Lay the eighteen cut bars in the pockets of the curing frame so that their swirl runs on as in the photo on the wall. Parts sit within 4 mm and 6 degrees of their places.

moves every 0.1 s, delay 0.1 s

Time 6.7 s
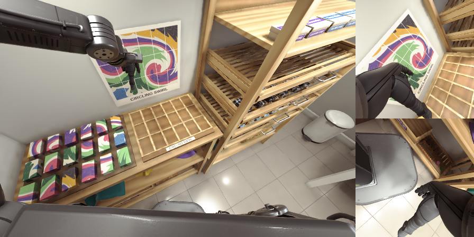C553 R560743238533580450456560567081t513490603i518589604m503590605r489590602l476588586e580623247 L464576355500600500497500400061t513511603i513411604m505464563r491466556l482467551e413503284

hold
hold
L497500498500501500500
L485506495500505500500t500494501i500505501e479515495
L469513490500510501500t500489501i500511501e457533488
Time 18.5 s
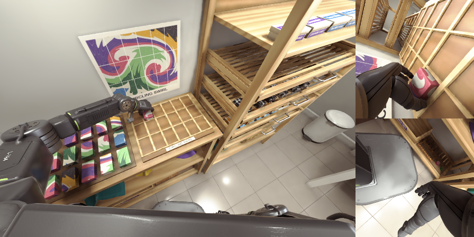C553 R560743238533580450456560567081t513490603i518589604m503590605r489590602l476588586e579623246 L458646372486594530410500457035t512493605i512429605m505463552r492465547l482465543e406581291

L453466479496499498500
L433477470495499498500t500499500m500500502r500500501l500500501
L421487466494499497500m500500505r500500503l500501503
L416494464493499497500t501499500m500500506r500501503l501502505
L414497464493499497500m500500505r500501506l500501503
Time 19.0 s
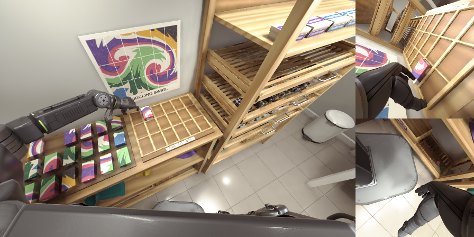C553 R560743238533580450456560567081t513490603i518589604m503590605r489590602l476588586e579623246 L438636363488596525410500456034t512493605i512429605m505463556r492465549l481466544e394572281

L413498463493499497500m500500505l501502503
L413498463494499497500m500501504l501501502
L413498463494499497500r500500502l500500501
L414498463494499497500l500500501
L414498463494499497500l500500501e490488482
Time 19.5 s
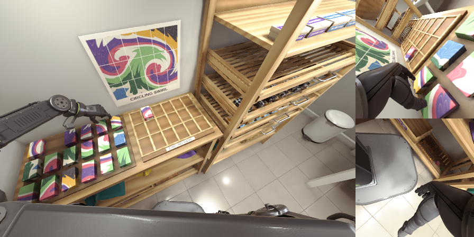C553 R560743238533580450456560567081t513490603i518589604m503590605r489590602l476588586e580623247 L405636348492598516411500454034t513493605i512429605m505464562r492466555l482467548e383567265

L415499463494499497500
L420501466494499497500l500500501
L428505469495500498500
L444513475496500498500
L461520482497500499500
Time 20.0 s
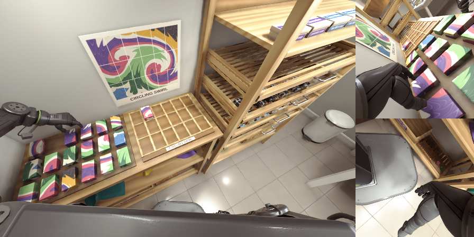C553 R560743238533580450456560567081t513490603i518589604m503590605r489590602l476588586e580623247 L374637335496600509411501454034t513493605i512429605m505464562r492466555l482467550e381564260

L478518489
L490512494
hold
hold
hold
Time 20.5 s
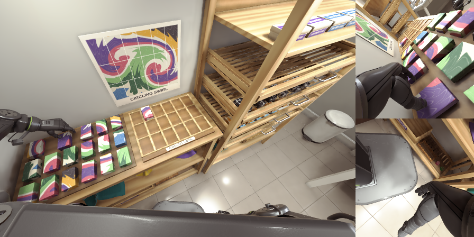C553 R560743238533580450456560567081t513490603i518589604m503590605r489590602l476588586e580623247 L366642331497600507412501453034t513493605i512429605m505464562r492466555l482467550e384569264

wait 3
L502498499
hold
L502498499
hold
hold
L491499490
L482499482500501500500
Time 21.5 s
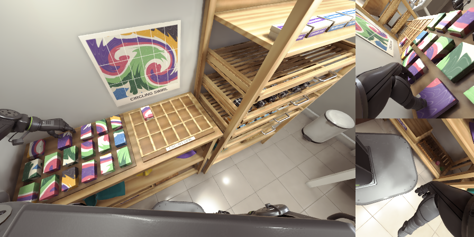C553 R560743238533580450456560567081t513490603i518589604m503590605r489590602l476588586e580623247 L366642331497600506412500453034t513493605i512429605m505464562r492466555l482467550e384569264

L481499481
hold
hold
hold
hold
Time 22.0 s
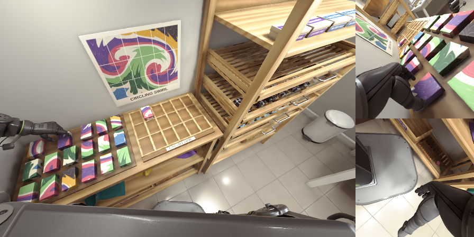C553 R560743238533580450456560567081t513490603i518589604m503590605r489590602l476588586e580623247 L361642326497600506411500454034t513493605i512429605m505464562r492466555l482467550e384569263

L500505498t500503500i500496500
L500511498500500501500t500504500i500495500
L501517498t500504500
L501518499
L501513499
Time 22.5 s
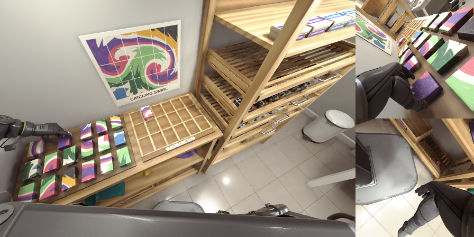C553 R560743238533580450456560567081t513490603i518589604m503590605r489590602l476588586e580623247 L361645326497600506411500454039t512496605i512425605m505464562r492466555l482467550e384571265

L501507499
hold
hold
hold
Lt500498500i500502500
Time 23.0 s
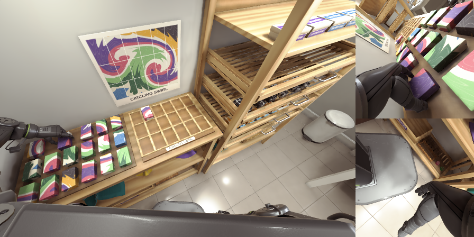C553 R560743238533580450456560567081t513490603i518589604m503590605r489590602l476588586e580623247 L361648326496600506411500454040t513497605i512425605m505464562r492466555l482467550e386574266

Lt500496500i500504500
Li500504500
Lt500497500i500505500
Lt500497500i500505500
Lt500497500i500505500
Lt500497500i500499500
Lt500498500i500503500
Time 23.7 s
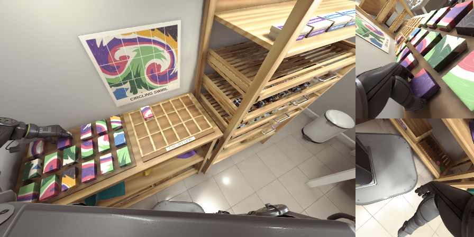C553 R560743238533580450456560567081t513490603i518589604m503590605r489590602l476588586e580623247 L361648326496600506411499454032t512492605i512430605m505464562r492466555l482467550e386574266

Lt500492499i501509499m500500498r500500498l500499499
Lt501487499i502516498m500500497l501500498
L501496499t501486499r500500497
L501483499t501484498i501517498m500500497l501500498
L504468500r500500498l500500498
L519456507m500500497r499500498l500500498
L538454515t501484498r499500498l500500498
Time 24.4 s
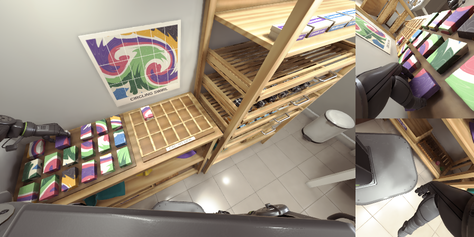C553 R560743238533580450456560567081t513490603i518589604m503590605r489590602l476588586e580623246 L361643326496600506411499454030t513491605i512433605m505464558r492466552l483467547e385571264

L559465524500501499500e490474488
L573478531m500500498r500500498l500499498
L582490535
L585496536
L587498537501501499500m500499498r500499499l500499499
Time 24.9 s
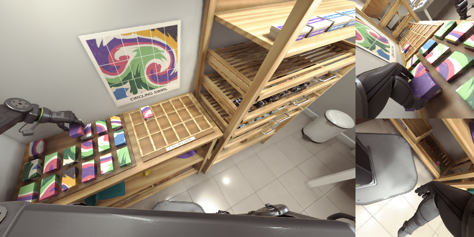C553 R560743238533580450456560567081t513490603i518589604m503590605r489590602l476588586e580623247 L384633337496600505411499455030t513491605i512433605m505464555r492467549l482466544e381562260

L588498537
L588498537
L587498538501501500500
L587498537r500499499
L585499537e531513544
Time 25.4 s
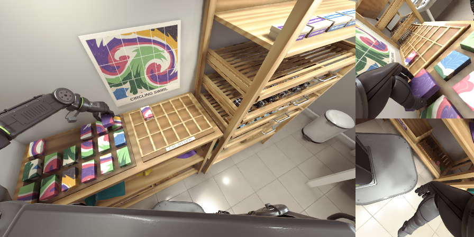C553 R560743238533580450456560567081t513490603i518589604m503590605r489590602l476588586e580623247 L417633352497600506410499456031t513491605i512433605m505463553r492466548l482465543e386568270

L578507533e535514545
L567517528
L546528519
L526533510
L511527503
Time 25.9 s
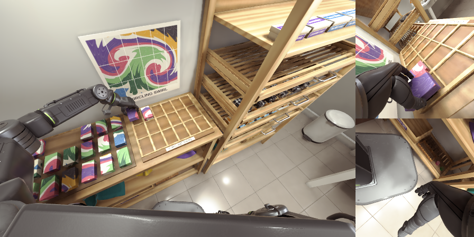C553 R560743238533580450456560567081t513490603i518589604m503590605r489590602l476588586e579623246 L442639364497600506410500456031t513491605i512433605m505463553r492465547l482465543e398574286

hold
hold
hold
hold
hold
hold
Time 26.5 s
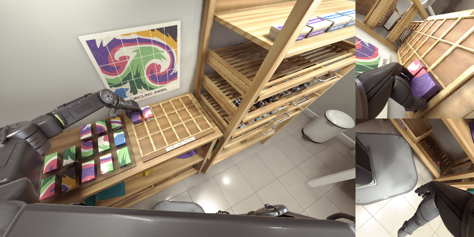C553 R560743238533580450456560567081t513490603i518589604m503590605r489590602l476588586e579623246 L444645365497600506410500456031t513491605i512433605m505463553r492465547l482465543e401578287

L500499499500501500500
L499499499t500484498r500499499
hold
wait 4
L502499498
L502501498
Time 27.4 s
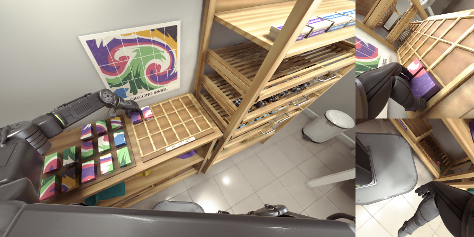C553 R560743238533580450456560567081t513490603i518589604m503590605r489590602l476588586e579623246 L444645365497600506410500457031t512491605i512433605m505463553r492464547l482465543e401578288

L502504498
L501505499
L501505499
L501503499
L501502499
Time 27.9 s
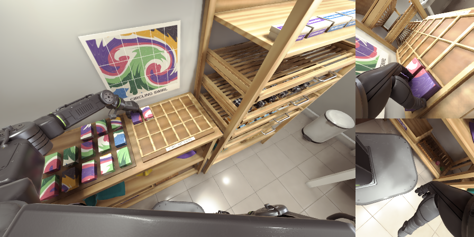C553 R560743238533580450456560567081t513490603i518589604m503590605r489590602l476588586e579623246 L444647365497600506410500457031t512491605i512433605m505463553r492464547l482465543e402579288

hold
hold
hold
hold
Lt500488499i502512499
Lt500496500i501504500
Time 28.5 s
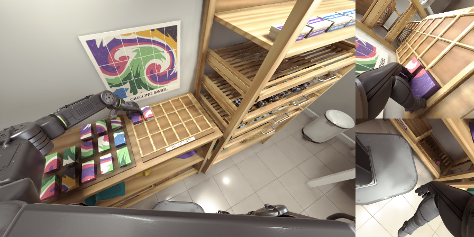C553 R560743238533580450456560567081t513490603i518589604m503590605r489590602l476588586e579623246 L444647365497600506410500457031t512491605i512433605m505463553r492464547l482465543e402579288

Lt500501500i500499500
Lt500501500
L500497499t500502500i499498500
L499485498
L494471496
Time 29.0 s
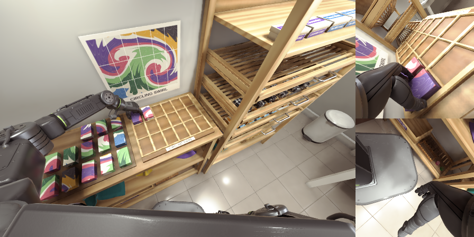C553 R560743238533580450456560567081t513490603i518589604m503590605r489590602l476588586e579623246 L444647365497600506410500457035t512494605i512430606m505463553r492464547l482465543e402579288

L478465489i500499500
L458467482501500501500t500499500e470478476
L439477474502501501500m500501504r500501501l500501503e466479467
L427487469i501499500m500501506r500502505
L422494467502501501500m500501506r500501504l501502503
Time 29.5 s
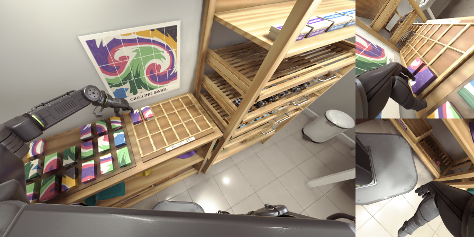C553 R560743238533580450456560567081t513490603i518589604m503590605r489590602l476588586e579623246 L431636359496600508410500457035t512493605i512429606m505463555r492465547l482466545e394573281

L420497466502501501500m500500505r500499504l501501504
L420499466502502501500m500500504r500500504
L421499466502502501500r500501504
L426502468502502501500l500500501
L434506472502501501500l500500501
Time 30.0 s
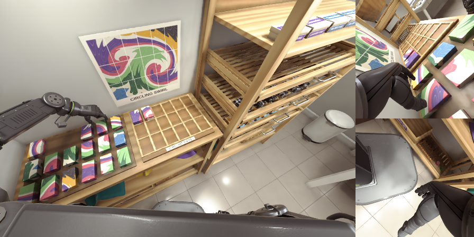C553 R560743238533580450456560567081t513490603i518589604m503590605r489590602l476588586e579623246 L401636347495599511409500459035t512493605i512428606m505464562r492466554l482467549e384568267

L449514478
L465520485501500501500
L481517491
L492511495
hold
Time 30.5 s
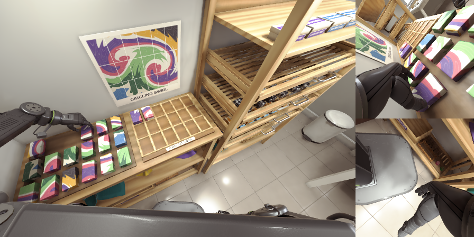C553 R560743238533580450456560567081t513490603i518589604m503590605r489590602l476588586e579623246 L384641340495599512409501460035t512493605i512428606m505464562r492466555l482467550e383568263

hold
hold
hold
L501505499t500504500i500496500
L501512499501501501500
L501518499e504507508
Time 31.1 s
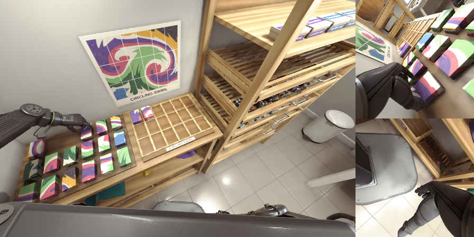C553 R560743238533580450456560567081t513490603i518589604m503590605r489590602l476588586e579623246 L383643339495599512409500460037t512495605i512426606m505464562r492466555l482467550e383569263

L501519499
L501513499
hold
hold
hold
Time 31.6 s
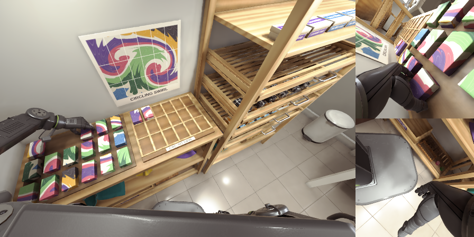C553 R560743238533580450456560567081t513490603i518589604m503590605r489590602l476588586e580623246 L383648339494599513408500460040t512497605i512425606m505464562r492466555l482467550e384571265

hold
Lt500496500i500503500
hold
Li500503500
Lt500497500i500503500
Lt500497500i500503500
Li500504500
Lt501497500
Lt501499500i501501500
Lt501493500i501507500m500500499r500500499l500500499
Lt501487499i501513499m500500497r500500497l500500498
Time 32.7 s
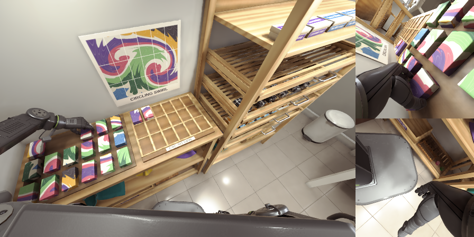C553 R560743238533580450456560567081t513490603i518589604m503590605r489590602l476588586e580623247 L383648339494599513408500460032t513491605i513430606m505464562r492466555l482467550e384571265

L501491499t501485498i501514498l501500498
L501477499500499500500t500484498i501515498m500500497l501500498
L510463501t500484498i501516498m500500497r500500498l501499498
L527454502r500500498
L548458504m500500497r500500498l500500498
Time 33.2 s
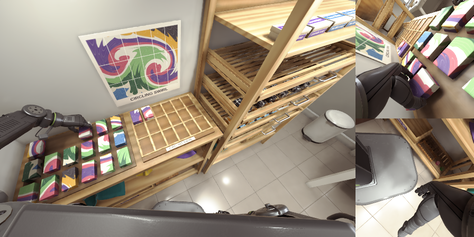C553 R560743238533580450456560567081t513490603i518589604m503590605r489590602l476588586e580623246 L385642339494599513409499460030t512490605i513431606m505464558r492466552l483467547e383568263

L567471506
L580484507500500499500m500500497r500500498l500500498
L587493508
L590497508
L590497507500499499500m500499499r499499499l500499499e511510524
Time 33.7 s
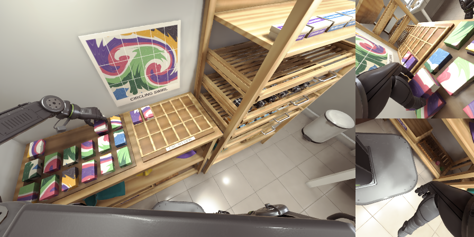C553 R560743238533580450456560567081t513490603i518589604m503590605r489590602l476588586e580623247 L411633343493599512409499459030t512490605i513432606m505464554r492466549l482467544e381564261

L591498507e515512529
L591497508e519514534
L591498508e524517538
L591498508r500499499l500499499e529519541
L590498508e534520542
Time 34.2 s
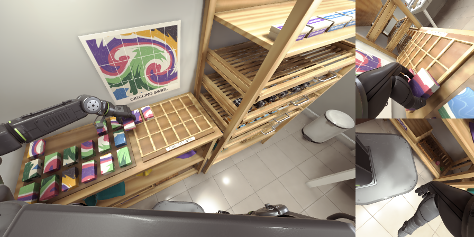C553 R560743238533580450456560567081t513490603i518589604m503590605r489590602l476588586e579623246 L445633347494599512409499459030t512490605i513432606m505463553r491465548l482466544e387569272

L590498507e540521543
L590498507501499500500e546520544
L590498507
L590498507
L590498508501499499500
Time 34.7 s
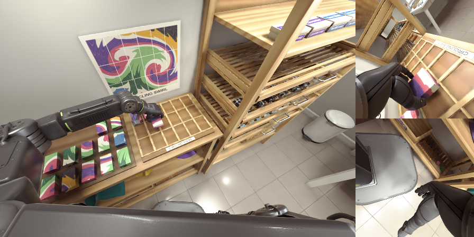C553 R560743238533580450456560567081t513490603i518589604m503590605r489590602l476588586e579623246 L479633351493599512409499458030t512490605i513432606m505463553r491465547l482465543e402577289

L590499508
L589499508500499499500
L589499507e576508528
L589499507500499500500e580504523
L584505507e579503516
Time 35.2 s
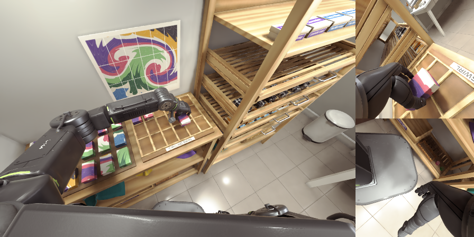C553 R560743238533580450456560567081t513490603i518589604m503590605r489590602l476588586e579623246 L514633355494599512410500457030t512490605i513432606m505463553r491465547l482465543e427583303

L574514506501499500500e575505508
L556524504
L533531502
L515530500
L503521499
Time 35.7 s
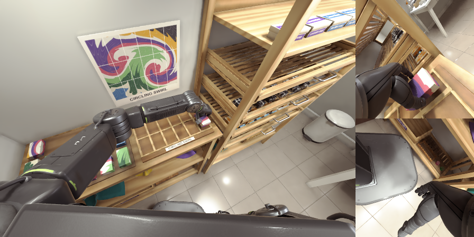C553 R559743238533580450456560567081t513490603i518589604m503590605r489590602l476588586e579623246 L537640357493599512410499456030t512490605i513432606m505463553r491465547l482465543e453585307

hold
hold
hold
hold
hold
hold
